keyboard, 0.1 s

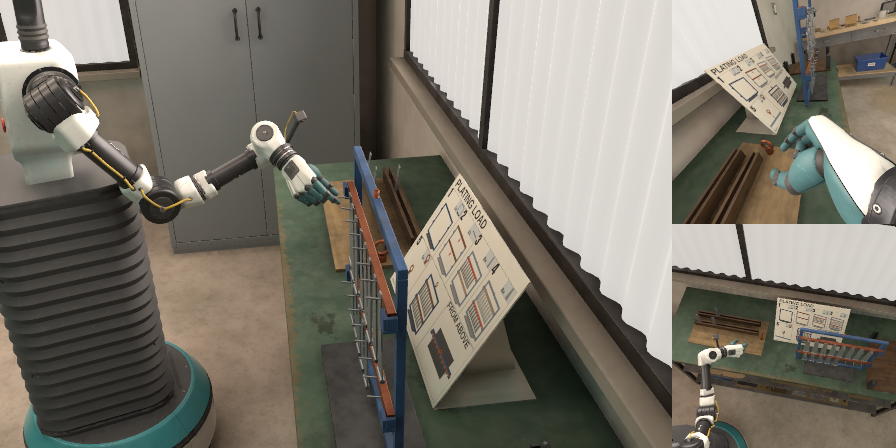R -26 750 1465, 75 66 5, 8 -1 -100, 18, tips 15 24 125, 15 70 125, 6 44 74, -10 40 66, -22 40 59. Base. Camera 1681, -2 49 87, 100 3 0

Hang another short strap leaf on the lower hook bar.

> x1 B 17 25 0.0
